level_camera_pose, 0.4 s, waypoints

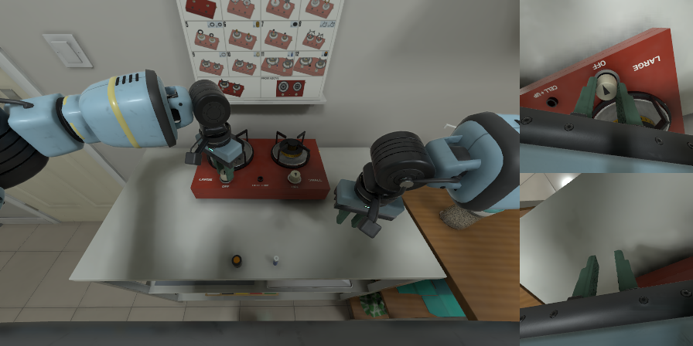R 215 405 190, 0 100 0, -97 0 26, 24. L -99 384 326, 0 100 0, -79 0 61, 27. Base. Head 0 50. Camera 483, 0 76 65, 100 0 0
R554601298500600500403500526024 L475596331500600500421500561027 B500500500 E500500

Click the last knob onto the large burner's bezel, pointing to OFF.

L475599331500600500421500561000 E500499
